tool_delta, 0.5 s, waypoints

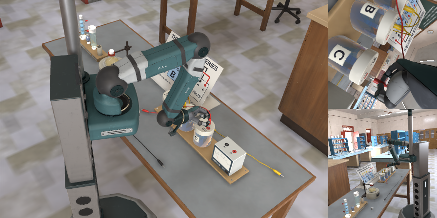R 273 1123 1119, 93 30 -22, 24 -3 97, 1, tips 19 35 106, 19 56 108, 7 45 63. Base. Camera 1293, 3 69 73, 100 -5 0

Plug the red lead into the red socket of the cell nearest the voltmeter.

R511496504502505505501t500507497i501494496m500500500 B500500500
